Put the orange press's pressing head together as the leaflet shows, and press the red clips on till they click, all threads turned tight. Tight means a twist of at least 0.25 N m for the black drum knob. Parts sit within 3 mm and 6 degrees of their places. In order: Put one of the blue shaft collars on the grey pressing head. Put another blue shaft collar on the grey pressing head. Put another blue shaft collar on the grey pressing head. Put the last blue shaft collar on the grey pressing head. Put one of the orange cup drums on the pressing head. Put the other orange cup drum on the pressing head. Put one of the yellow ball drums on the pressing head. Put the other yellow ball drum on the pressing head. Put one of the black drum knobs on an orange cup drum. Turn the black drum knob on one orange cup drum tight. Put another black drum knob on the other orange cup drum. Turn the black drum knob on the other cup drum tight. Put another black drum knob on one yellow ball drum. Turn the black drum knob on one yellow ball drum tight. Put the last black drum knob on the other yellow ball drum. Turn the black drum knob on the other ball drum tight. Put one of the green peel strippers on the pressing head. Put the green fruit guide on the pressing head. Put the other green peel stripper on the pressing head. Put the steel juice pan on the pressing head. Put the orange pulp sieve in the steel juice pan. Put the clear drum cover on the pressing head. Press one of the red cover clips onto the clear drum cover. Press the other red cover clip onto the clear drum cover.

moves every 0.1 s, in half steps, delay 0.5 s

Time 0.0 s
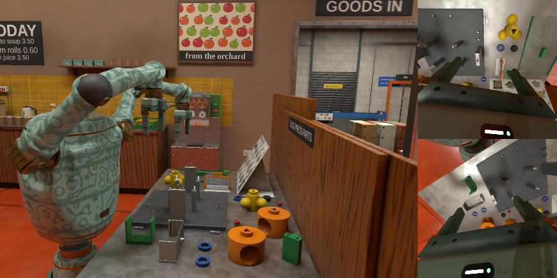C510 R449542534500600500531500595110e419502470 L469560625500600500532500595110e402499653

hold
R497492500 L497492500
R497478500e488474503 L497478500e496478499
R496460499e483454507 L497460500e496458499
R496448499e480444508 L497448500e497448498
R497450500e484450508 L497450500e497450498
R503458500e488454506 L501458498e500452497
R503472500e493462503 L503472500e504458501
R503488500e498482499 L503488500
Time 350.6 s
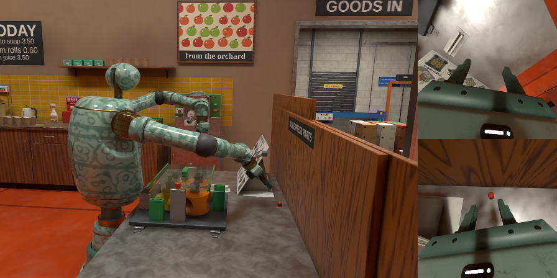C510 R578616595565575512518500402045e498555534 L492580675501600500458500591072e427514706

hold
hold
hold
hold
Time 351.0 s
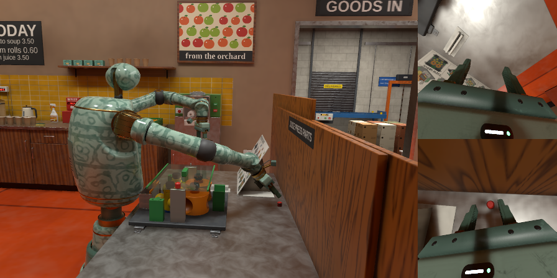C510 R586624596566574512518500402045e498561544 L492580675501600500458500591072e427514706

R500498500
R500496500
hold
R500498500
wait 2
R510522497
R518544496
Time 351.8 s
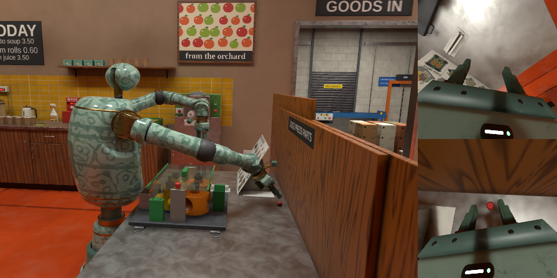C510 R586624596566574512518500402045e498561544 L492580675501600500458500591072e427514706

R511552498
R503544500500500500500
R498528499
hold
hold
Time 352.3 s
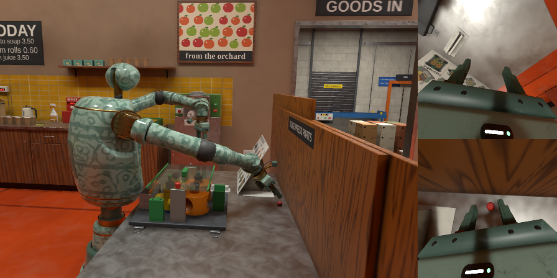C510 R588627595566574512518500402045e497564549 L492580675501600500458500591072e427514706

R499498502500500500460
R500498500500500500460
R500498500500500500466
hold
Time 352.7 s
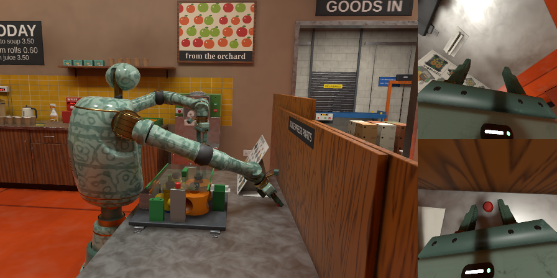C510 R589635595566574512518500402045e495567554 L492580675501600500458500591072e427514706

hold
hold
R497474500500496500500
R493446503500492500500
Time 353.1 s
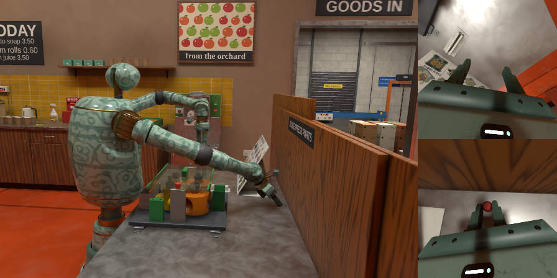C510 R589635595566574512518500402021e495567554 L492580675501600500458500591072e427514706

R484420505500478500500
R470406510502462501500
R463398513502454501500
R461396513500452503500e501440427
R457398516500450503500e499442440
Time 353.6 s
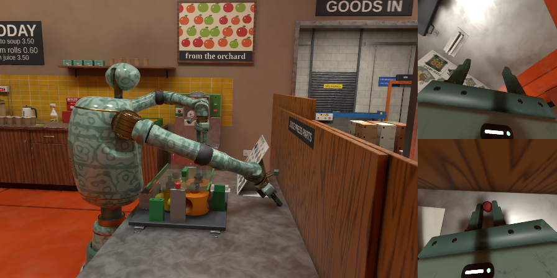C510 R589632595566574513519500402021e497564549 L492581675501600500458500591072e427514706

R450402518500446503500
R436412520502444501500
R420420521502442501500
R406440521500442503500
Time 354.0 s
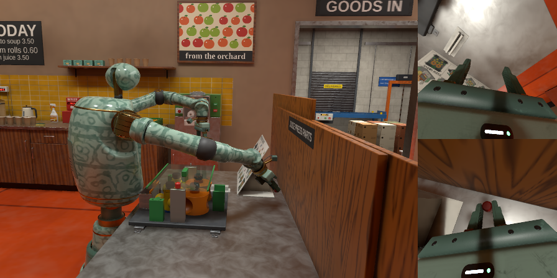C510 R583612598560574530544500410021e498553532 L492580675501600500458500591072e427514706

R396456524500442503500
R388474525502444501500
R386486524502448501500
R385496523500450503500
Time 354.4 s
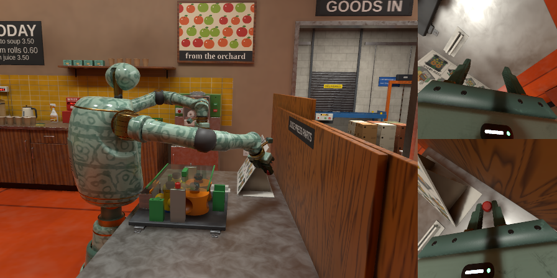C510 R571593601545574550575500433021e496544520 L492581675501600500458500591072e427514706

R385498523500450503500
R383498522502450501500
R383498522500450500500
R384498520499452502500
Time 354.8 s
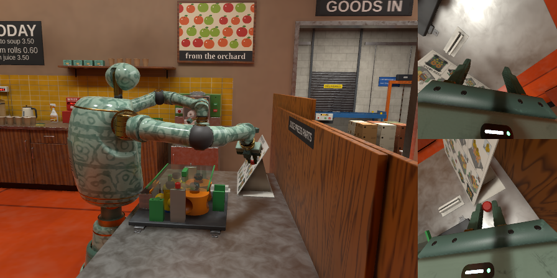C510 R549585605522574563595499468021e493543512 L492581675501600500458500591072e427514706

R384500520500452503500
R383500519500450503500
R383498519502450501500e510496520
R385498518502452501500
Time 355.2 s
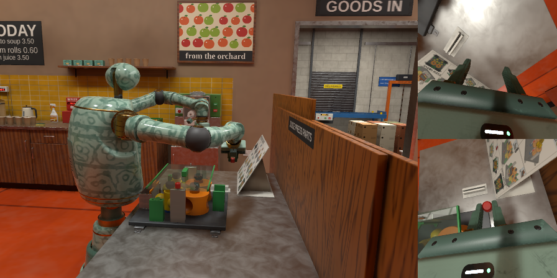C510 R525585610499574567600499502021e491544509 L492580675501600500458500591072e427514706

R392498516499454502500
R415504512499462502500
R445506507502474501500
R473504503502486501500
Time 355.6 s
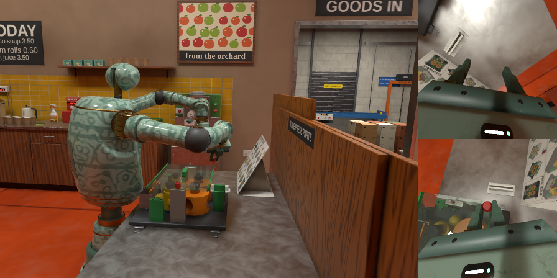C510 R501585613476575562593500536021e492544511 L492580675501600500458500591072e427514706

hold
hold
hold
hold
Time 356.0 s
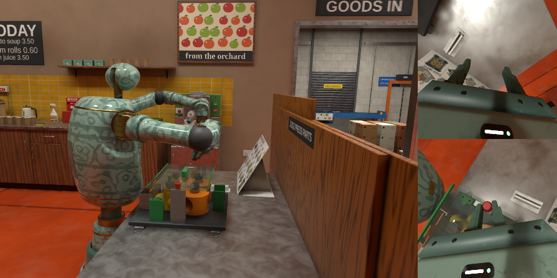C510 R481586616459575553579500562021e495544516 L492580675501600500458500591072e427514706

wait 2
R495512496
R494524495
R495528496
R498528499
R498530499
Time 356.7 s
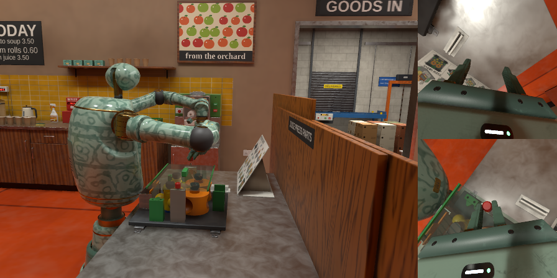C510 R479586616457574551576500565021e495544516 L492580675501600500458500591072e427514706

R498526499
R497524498
hold
hold
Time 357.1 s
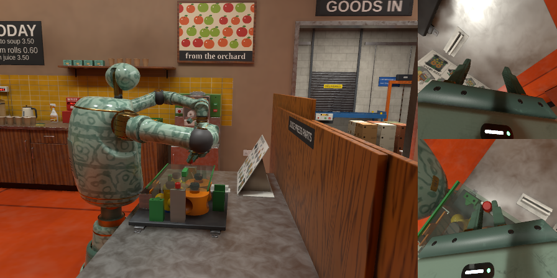C510 R479590615457574551576500564021e494547516 L492580675501600500458500591072e427514706

R497508500
R497496500
R497494500
hold
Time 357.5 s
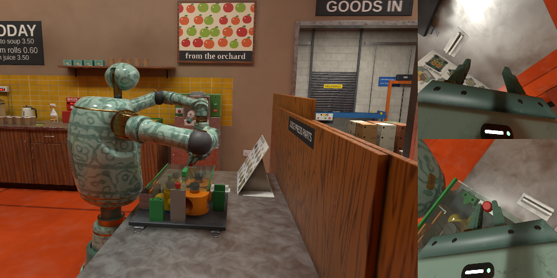C510 R479592615457573553577498564021e494548515 L491580675501600500458500591072e427514706

hold
hold
R497494500500500500513
hold
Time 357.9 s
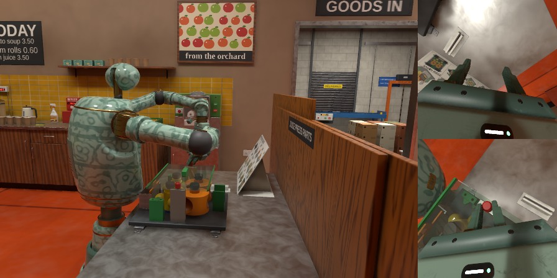C510 R479592615457574552577500564021e494547515 L492581675500600500458500591072e427515706

hold
R498498499
R500496500
R500478503
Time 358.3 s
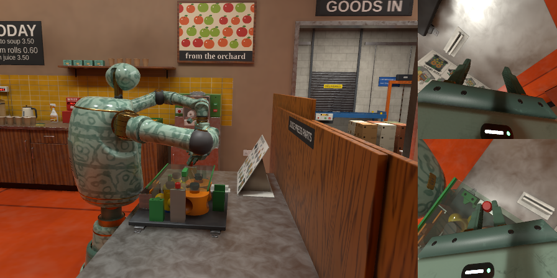C510 R479592615457574551576500564022e494547516 L492580675501600500458500591072e427514706

R502460511500500500524
R503452540
R507456569500500500529
R509460586
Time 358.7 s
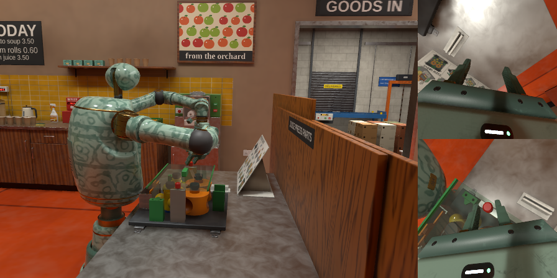C510 R479591615457574551576500564033e494547516 L492580675501600500458500591072e427514706

R511462590500500500521
R511464587e517478586
R509468580500500500509e511478577
R507476562
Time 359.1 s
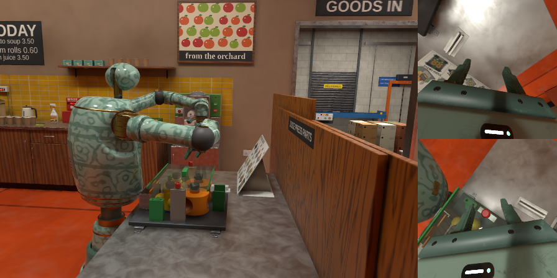C510 R479583623457574551576500565080e497544523 L492580675501600500458500591072e427514706

R506482544
R502490521503502500500
hold
hold
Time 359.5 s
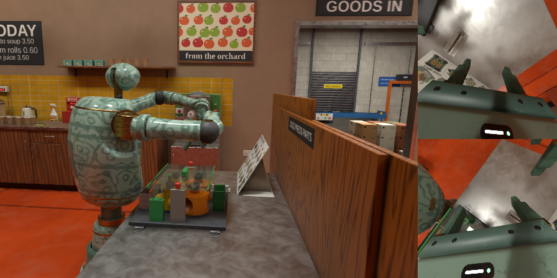C510 R482575641456575550576500565110e501540542 L492580675501600500458500591072e427514706

hold
R500500500
hold
hold
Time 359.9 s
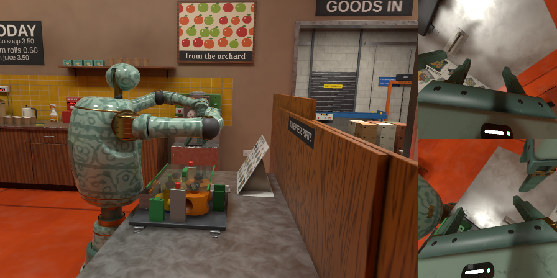C510 R482573647457574551576500565110e501539547 L492580675501600500458500591072e427515706

hold
hold
hold
hold
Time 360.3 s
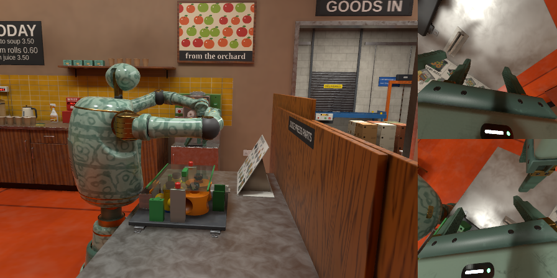C510 R482573647457574551576500564110e501539547 L492580675501600500458500591072e427515706

hold
hold
hold
hold
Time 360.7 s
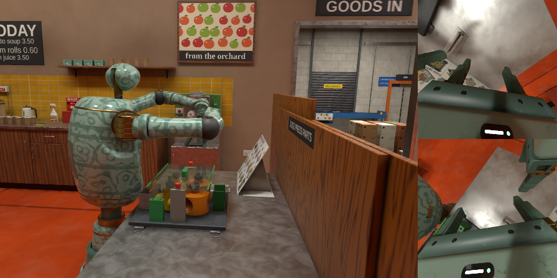C510 R482573647457574551576500564110e501539547 L492580675501600500458500591072e427515706

done
